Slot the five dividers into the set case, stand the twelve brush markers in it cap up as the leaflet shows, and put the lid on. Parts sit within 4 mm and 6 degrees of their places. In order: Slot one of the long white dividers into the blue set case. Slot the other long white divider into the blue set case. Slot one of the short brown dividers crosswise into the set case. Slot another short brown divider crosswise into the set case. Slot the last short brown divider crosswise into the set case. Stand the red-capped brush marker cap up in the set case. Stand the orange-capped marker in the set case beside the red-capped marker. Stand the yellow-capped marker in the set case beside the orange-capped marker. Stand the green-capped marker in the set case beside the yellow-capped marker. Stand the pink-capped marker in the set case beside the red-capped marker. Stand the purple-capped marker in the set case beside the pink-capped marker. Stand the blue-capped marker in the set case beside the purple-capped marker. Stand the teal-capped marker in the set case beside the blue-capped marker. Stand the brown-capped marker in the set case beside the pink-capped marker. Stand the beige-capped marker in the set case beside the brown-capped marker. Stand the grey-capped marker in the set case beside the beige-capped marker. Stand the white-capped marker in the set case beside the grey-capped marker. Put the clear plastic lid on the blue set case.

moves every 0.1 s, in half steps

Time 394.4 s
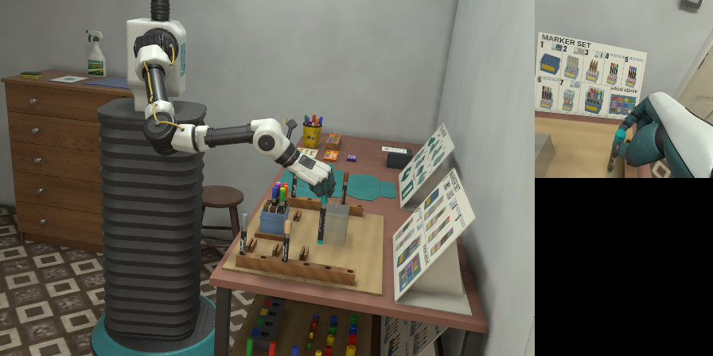C519 R550619592533588533588484454004t515534624i516560625m507545563r490541557l478542551e437590615

R460484540502460499500
R461484539502460499500
R461484539501462502500
R461484539501462502500
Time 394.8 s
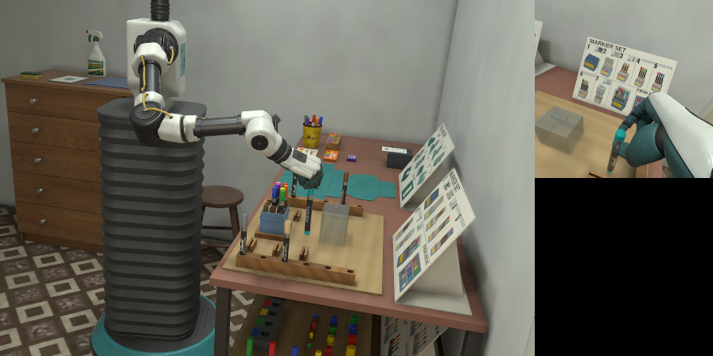C519 R543617599524588541596484478004t515534624i516560625m507545563r490543556l478542551e430582608

R461486539501460502500
R461486539501460502500
R461484539501462502500
R461484539501462502500
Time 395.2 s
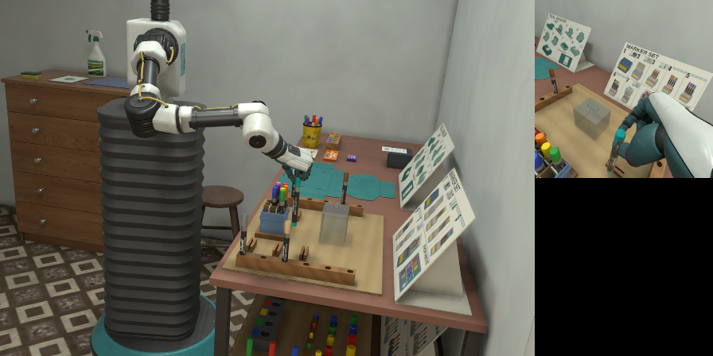C519 R533615609509588546599485509004t515534624i516560625m507545563r490543556l478542551e427575604

R463486540501460502500
R463486540500460500500
R464486542500462500500
R461486541501462502500
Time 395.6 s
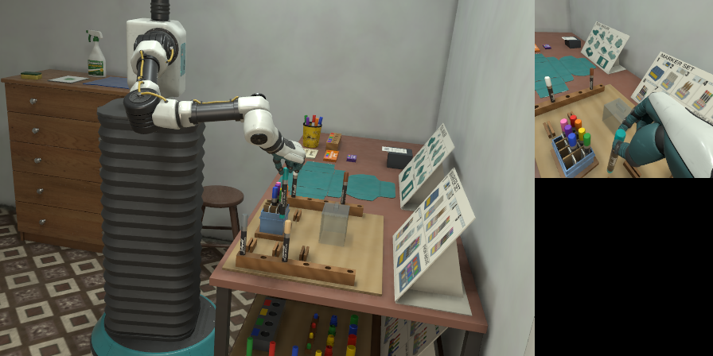C519 R525612617495588547592486536004t515534624i516560625m507545563r490543556l478542551e428573603

R462486543501462502500
R466486545501462502500
R479492555501468502500
R495496564501476502500
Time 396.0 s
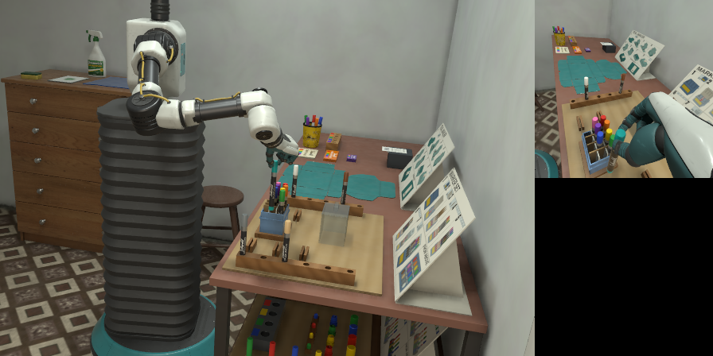C519 R518611625484588545581486557004t515534624i516560625m507545563r490543556l478542551e430575604

R507500560498486501500
R513502545500494500500
R509500526
hold
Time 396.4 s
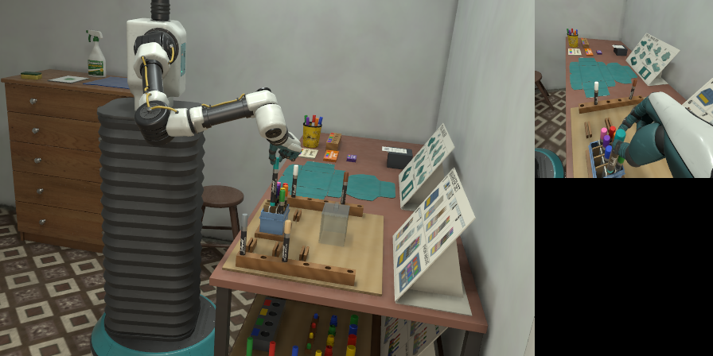C519 R519611636479588543576486564004t515534624i516560625m507545563r490543556l478542551e434582609

hold
R498498501
hold
hold
hold
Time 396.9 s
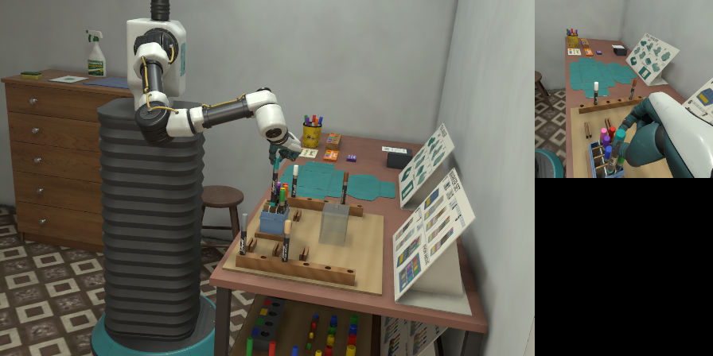C519 R519611636480588543576486564004t515534624i516560625m507545563r490543556l478542551e434582609

R501500502
R501500502
hold
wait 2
R498500501499500498500
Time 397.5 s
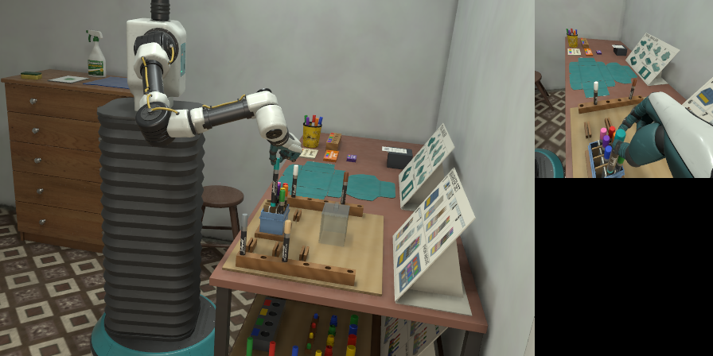C519 R520612636479588543576486564004t515534624i516560625m507545563r490543556l478542551e434583609

R497504502499500496500
R498506504
R499508506
R500508507
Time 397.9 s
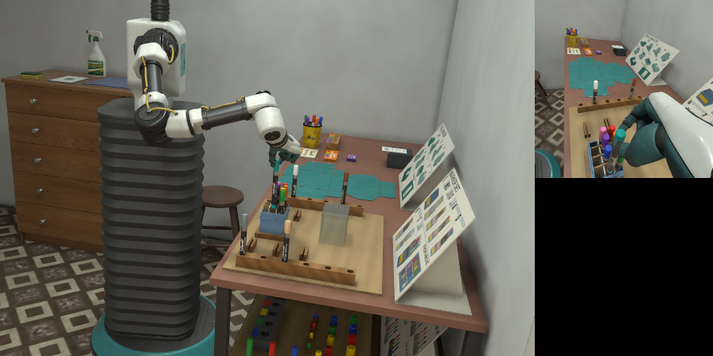C519 R519613636481588543576485564004t515534624i516560625m507545563r490543556l478542551e433583609

R500508507
R500506507
R500506507
R500508507
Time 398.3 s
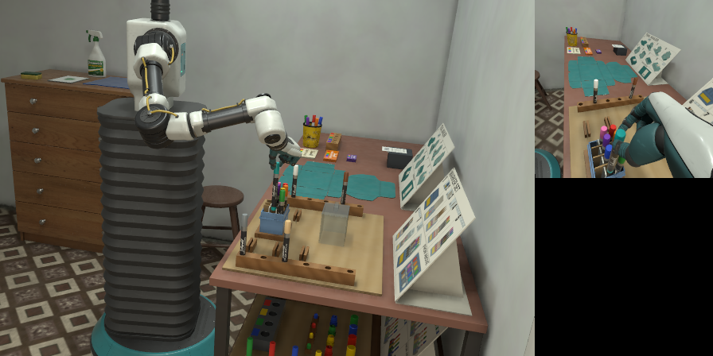C519 R520616637481588543576485564004t515534624i516560625m507545563r490543556l478542551e434585610

R499508506
R498508501
R498508501
R498506501
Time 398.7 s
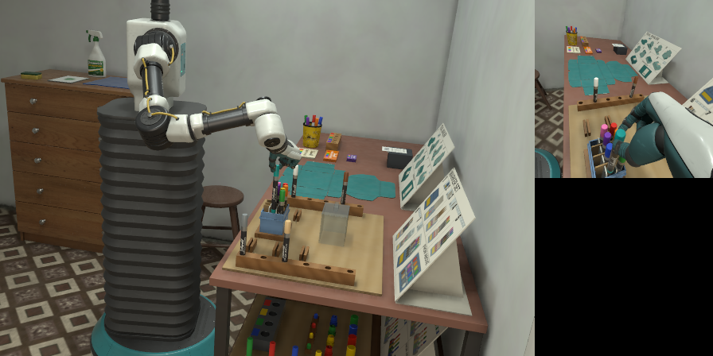C519 R520618637481588543576485564004t515534624i516560625m507545563r490543556l478542551e434586611

R498502501
hold
hold
R500498503
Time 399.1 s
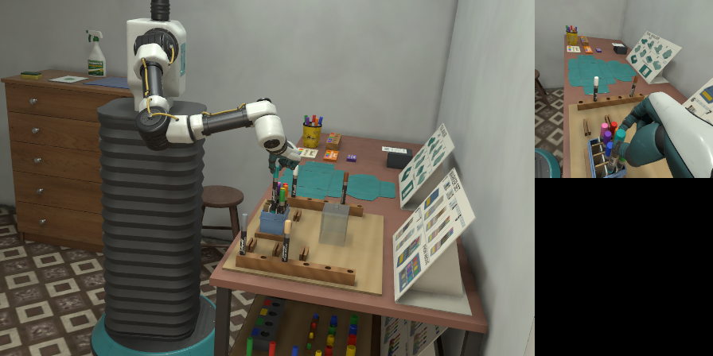C519 R520619637481588543576485564004t515534624i516560625m507545563r490543556l478542551e434586611

R500508503t501516495i503485495
R498520501t501514495i503486495
R498532501t501514496i502487496
R498538501t501513496
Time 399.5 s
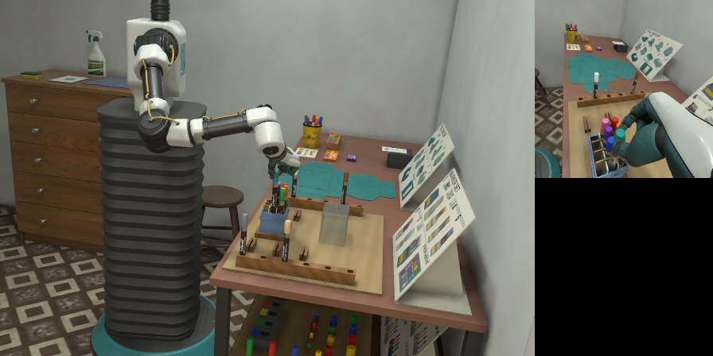C519 R520624637481588543576485564004t515534624i516560625m507545563r490543556l478542551e434589613

R497540500i501488496
R497540500500500500500t501512496
R498536501
R498532501
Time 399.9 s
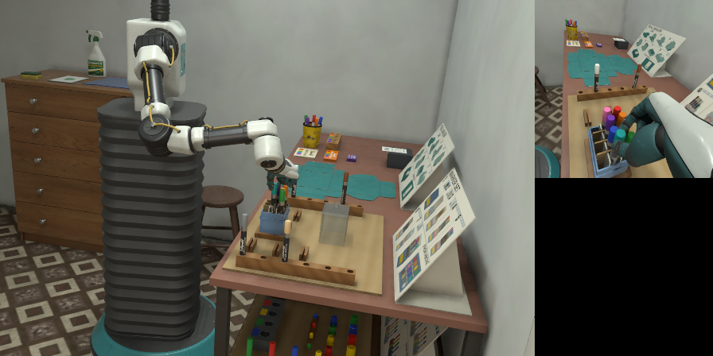C519 R519633636481588544576485563004t515533624i516560625m507545563r490543556l478542551e434593616

R498526501
R500518503i502489496
R500508503
hold
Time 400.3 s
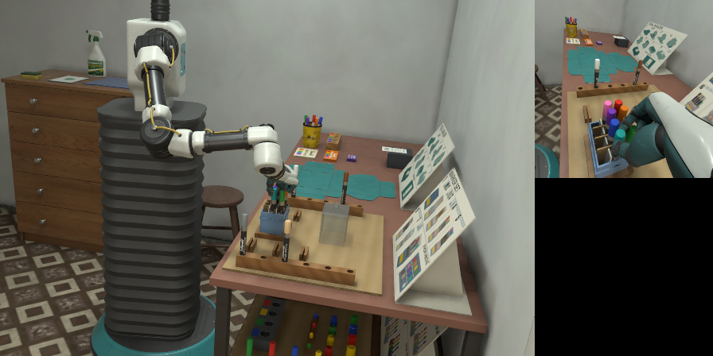C519 R519637636481588543576485564004t515533624i516560625m507545563r490543556l478542551e435595618

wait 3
R498496501t501509498i501492498
R497494500t500503499i500497499
R496492498t500499500i500501500
R497486500t500497500i500503500
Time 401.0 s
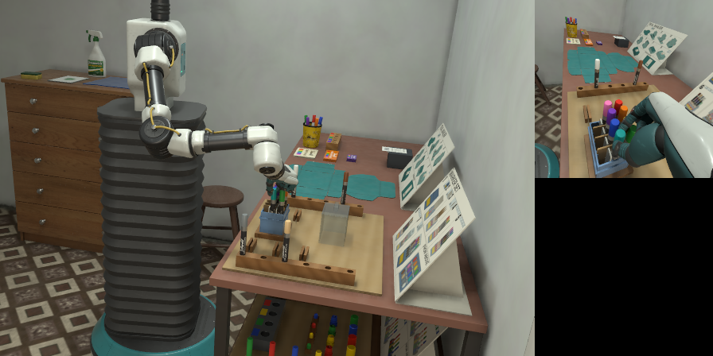C519 R519636636481588543576485564006t515532624i516561625m507545563r490543556l478542551e434594618

R498474501t500495500i500505500
R503464508t500493500i499507500m500499505r500498503l500499501
R521462522500504500500t500495500i499505500m499499506r500498507l500498505
R541468539501508502500t500498500m499500506r500499505l500499504
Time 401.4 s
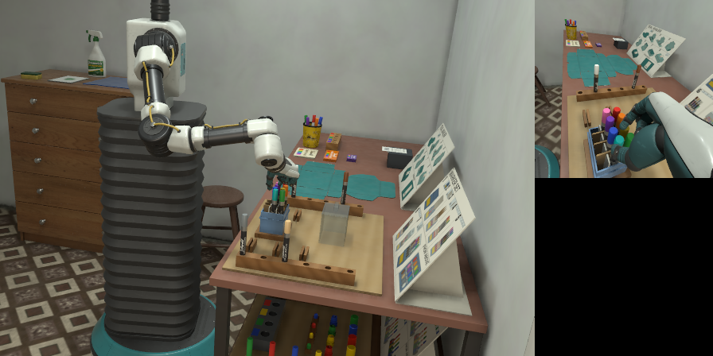C519 R520631637481588543576485563014t515527624i516567625m507545565r490542557l478541552e435593617

R560480558501512502500m500500504r500499503l500499503
R574490570502514499500m500500502r500500502l500500502
R579496576500514497500m500500502
R580498575499516498500m500500502r500500502
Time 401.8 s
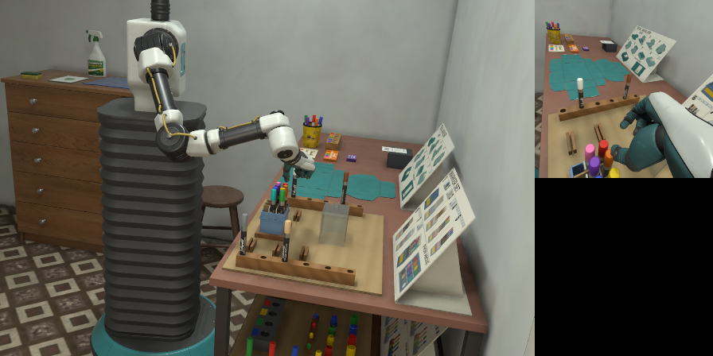C519 R533628649485587546581484556016t515526624i515568625m507544570r490541562l478540556e446601629

R579498576500516500500m500500502r500500502l501500502
R578496574502516499500m500500502r500500502
R578496574500516497500m500500502r500500502
R578496572499516498500l500500501
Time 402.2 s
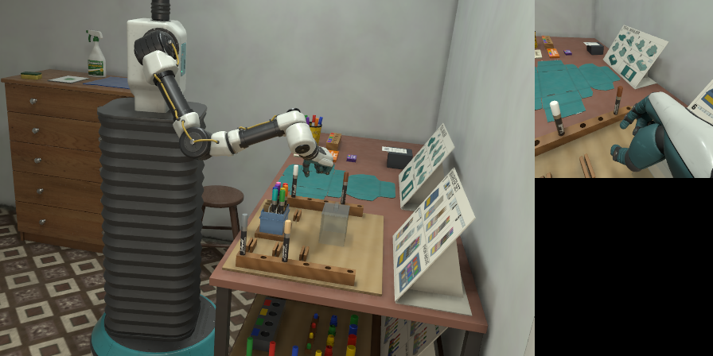C519 R550628664490587548587484547015t515526624i515568625m506544572r490541565l479540558e460605647

R578498574499516498500m500500502
R578496574499516498500
R576496573499514498500l500499501
R576496573500514497500
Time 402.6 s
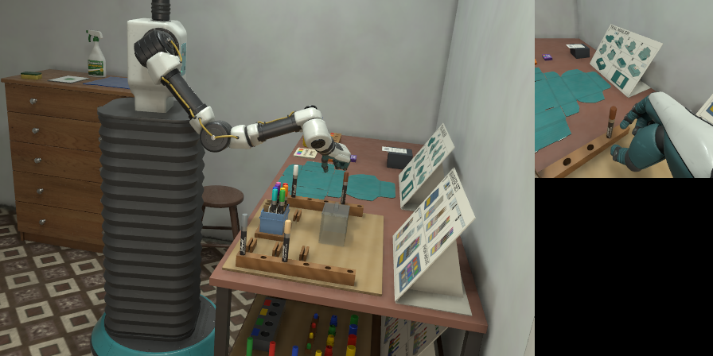C519 R570628681496587549592484536015t515526624i515568625m507544574r490541566l478539559e473602664

R569502566500514497500
R560508560499514498500
R539524546499510498500
R520538530
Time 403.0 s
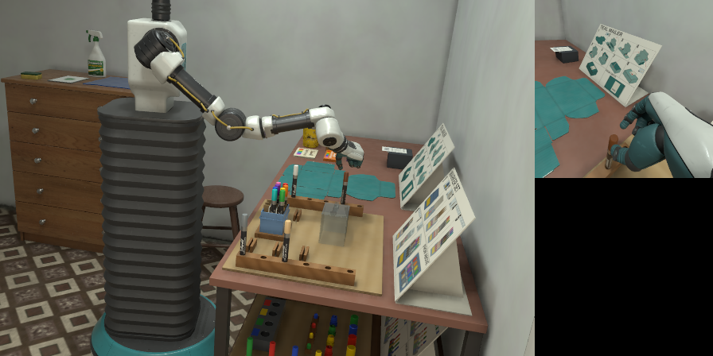C519 R582630693500587550594483529015t515526624i515568625m507544574r490541566l478539560e481595675

R505540516
R499532508
R496518505
R497506502500502500500
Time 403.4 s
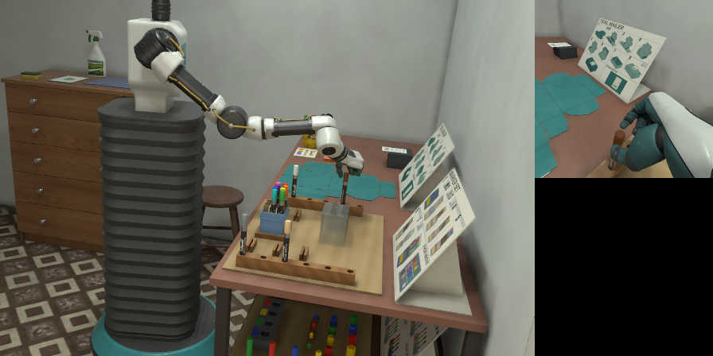C519 R583638696501587550595483528015t515526624i515568625m507544574r490541566l478539560e482594677

hold
hold
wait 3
R497494502
R496494501
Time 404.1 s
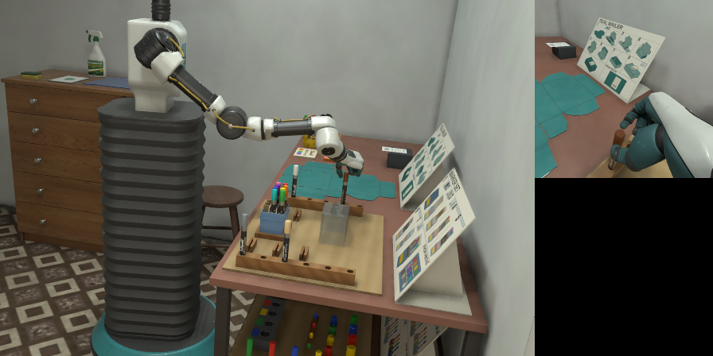C519 R583638696501587550595483527015t515526624i515568625m507544574r490541566l478539560e482594677

hold
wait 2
Rt500505500i500495500
hold
Rt500505500i500495500
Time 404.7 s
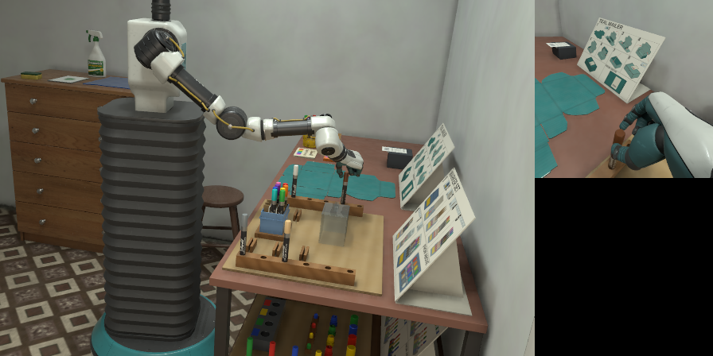C519 R583638696501587550595483527011t515529624i515565626m507544574r490541566l478539560e481595677

Rt500504500i500495500
Rt500504500i500495500
Rt500504500i500494500
Rt500503499i500496499
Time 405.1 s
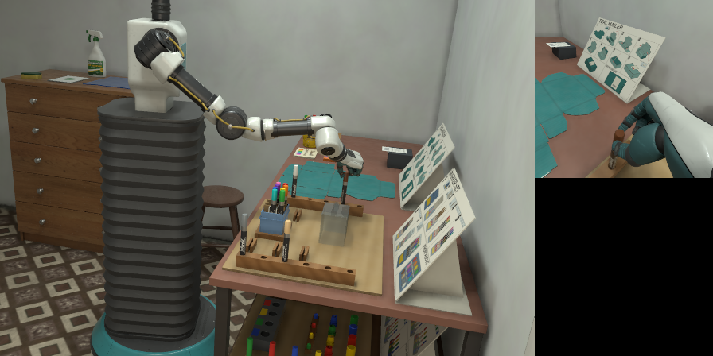C519 R583638696501587550595483527006t515532625i515561626m507544574r490541566l478539560e481594676

Rt501509497i502490497m500500498r500500498l501501498
Rt502516495i503485494m500500497r500500497
Rt502518494i503484494l501501497
R500486503t502518494i503483494m500500497r500500497l501500497
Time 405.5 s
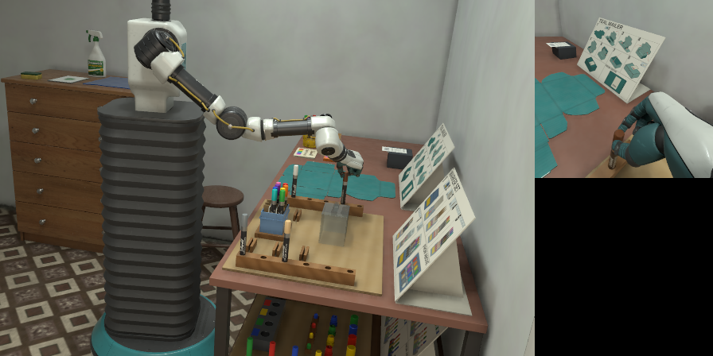C519 R583638696501587550595483527004t515533624i516559625m507544572r490541564l479540558e481594676

R500470503m500500497r500500497
R497450502m500500497l500500498
R494436502i502483493m500500497r500500497l500500498
R479436495500496500500
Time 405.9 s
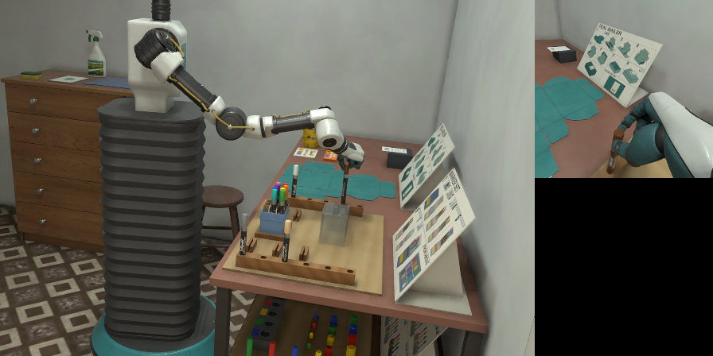C519 R583630696502587550595483527003t515534624i517560626m507544568r490540560l479540555e481595677

R455448483500492500500m500500497r500501497l500501498
R430464470498488501500
R413472463498484501500m500500497r500501498l500501498
R402474458498484501500
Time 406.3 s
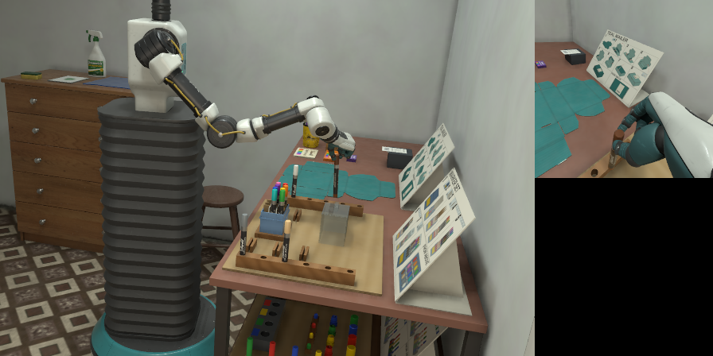C519 R570621690498587549593483534003t515533624i517559625m507544565r490541558l479541553e473602671

R399476458500482503500t503518494m500501497r499501498l500501498
R397476459500482503500
R400476459500482503500
R400476459500482503500
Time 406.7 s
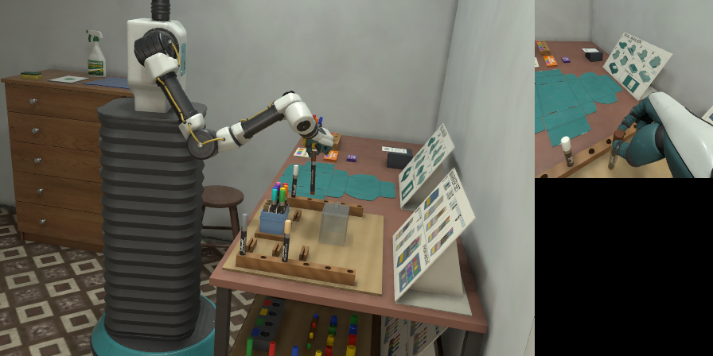C519 R549617681492588547588484544004t515533624i517559625m507545562r490542556l478542551e460609657

R401474457501482502500
R399476455501482502500
R399476455500482503500
R409480451500482503500
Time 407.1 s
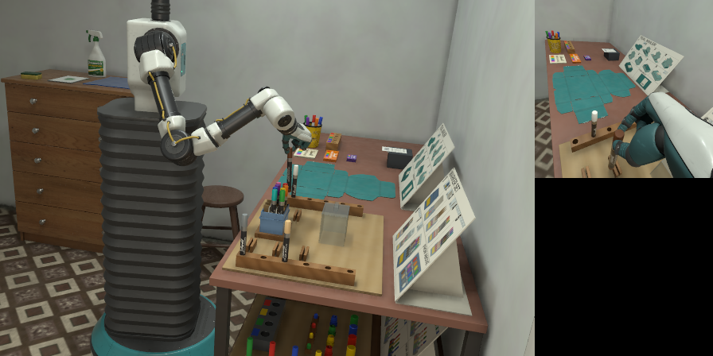C519 R531613672486588545583485554004t515533624i517559625m507545562r490542556l478542551e443606634

R426484438501482502500
R448492434501486502500t504518494r500501500
R476498443501490502500
R491500464
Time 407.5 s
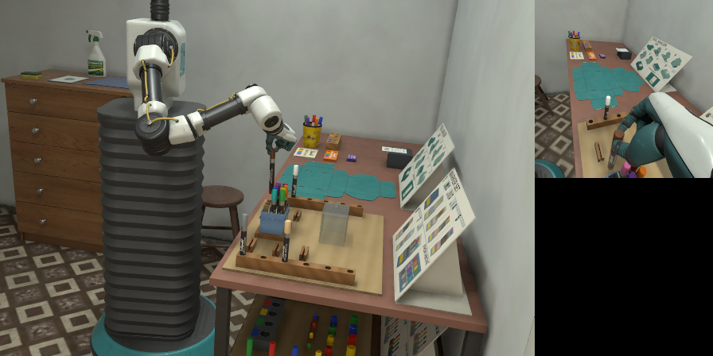C519 R517611658481588543576486563004t515533624i517559625m507545562r490543556l478542551e432591614

R499498486
hold
hold
hold
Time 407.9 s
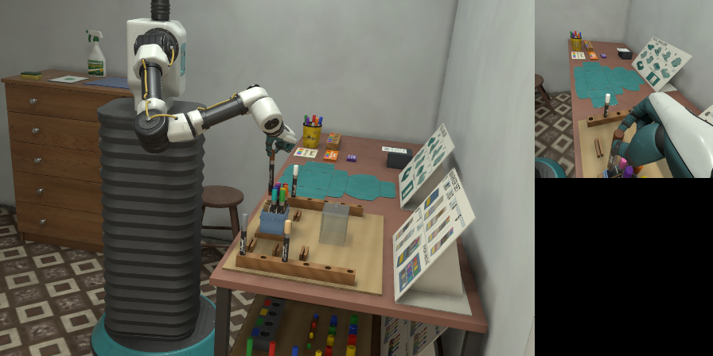C519 R517611656480588543576486564004t515533624i517559625m507545562r490543556l478542551e431589613

hold
hold
hold
R502498503
hold
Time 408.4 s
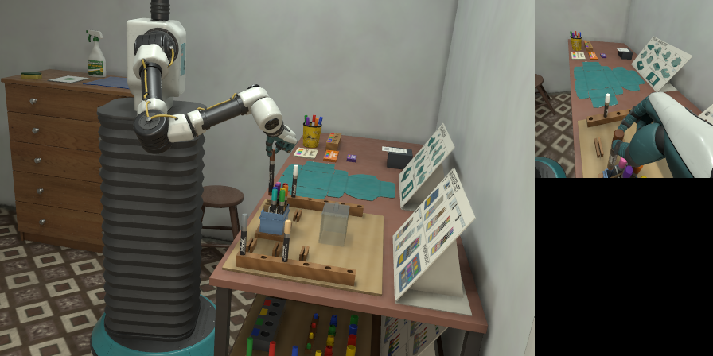C519 R517611656480588543576486564004t515533624i517559625m507545562r490543556l478542551e432589613

hold
R500498503
Rt505518494i502484494
hold
R500498500497500502500
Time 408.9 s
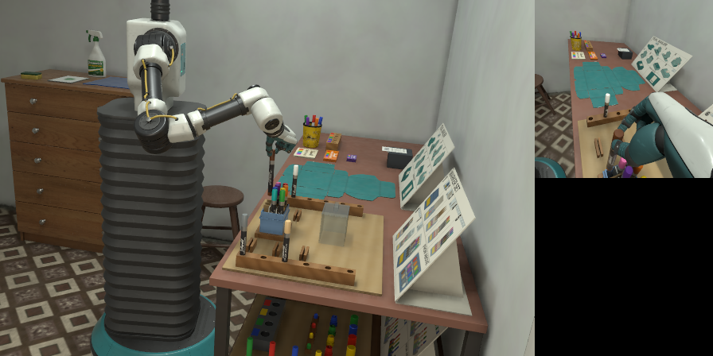C519 R517611656480588543576486564004t517533624i517559625m507545562r490543556l478542551e432589613

R502500499496500505500
R503504500
R501506502
R500508500t501518493
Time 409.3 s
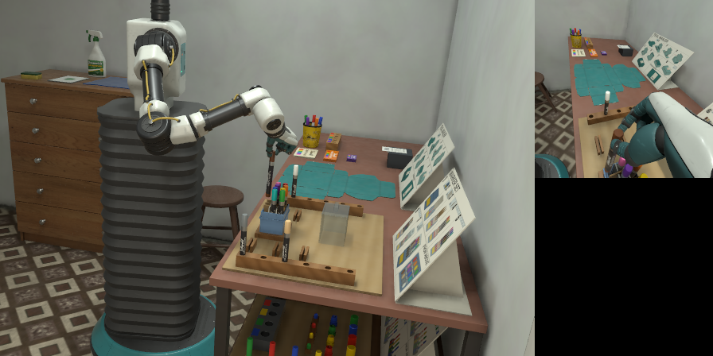C519 R517612656478588542576489564004t518533624i517559625m507545562r490543556l478542551e433591615

R500508500
R502508499
R503508498
R502506496
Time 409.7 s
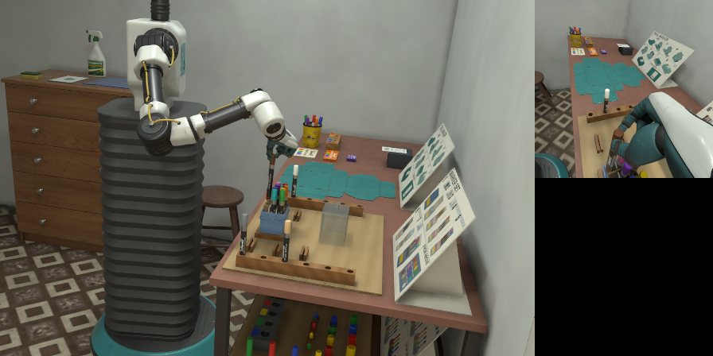C519 R518615655478588542576489564004t517533624i517559625m507545562r490543556l478542551e433592616

R504506495
R504506495
R503506498
R501506502
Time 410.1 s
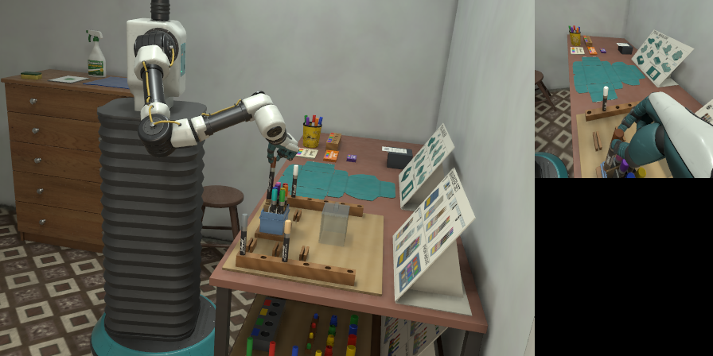C519 R518617653478588542576489564004t517533624i517559625m507545562r490543556l478542551e434593616

R498508504
R498510504
R498496501
Rt500517495
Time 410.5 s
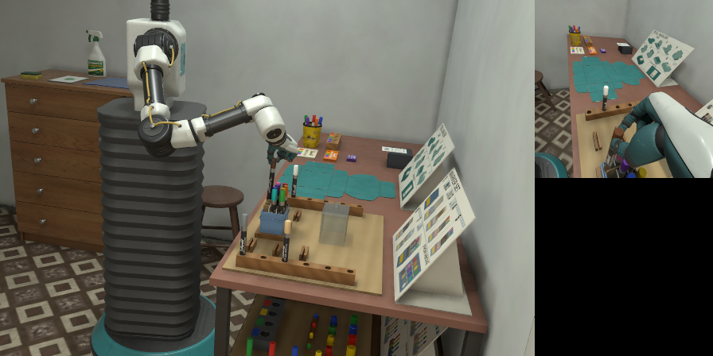C519 R518617654478588542576489564003t518534624i517560625m507545562r490543556l478542551e434593617

hold
hold
hold
hold
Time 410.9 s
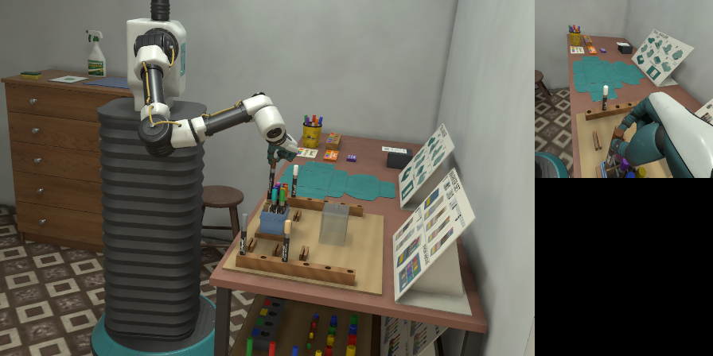C519 R518617653478588542576489564004t517534624i517560625m507545562r490543556l478542551e434593617

R500486503
R500474503
R500468503
R500470503
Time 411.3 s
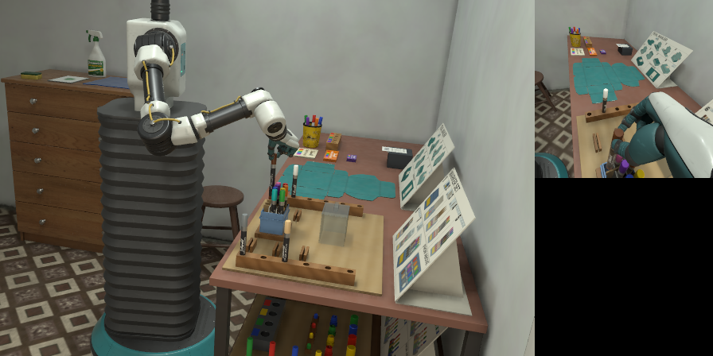C519 R518613654478588542576489564004t517534624i517560625m507545562r490543556l478542551e434591615

R500480503
hold
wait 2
R498498504
R496498508
